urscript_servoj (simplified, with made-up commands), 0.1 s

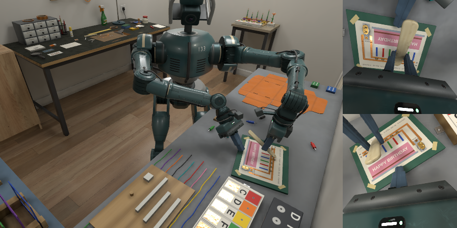R joints 89 -2 -100 81 -125 50 -123, 521 187 24, 50 46 -73, 67 -74 -1, 0. L joints 104 41 -110 71 113 -84 -94, 545 270 61, -8 -14 -99, -86 50 0, 23. Torso joints 265. Base. Camera 1166 -132 635, -82 5 -57, 4 100 3
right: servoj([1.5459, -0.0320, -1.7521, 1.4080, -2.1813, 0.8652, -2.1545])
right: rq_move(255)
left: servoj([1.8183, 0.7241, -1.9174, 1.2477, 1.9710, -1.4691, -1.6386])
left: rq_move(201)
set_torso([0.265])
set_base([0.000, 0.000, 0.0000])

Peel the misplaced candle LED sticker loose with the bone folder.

right: servoj([1.5370, -0.0390, -1.7587, 1.3931, -2.1737, 0.8616, -2.1630])
left: servoj([1.8194, 0.7305, -1.9138, 1.2395, 1.9738, -1.4544, -1.4985])
left: rq_move(255)
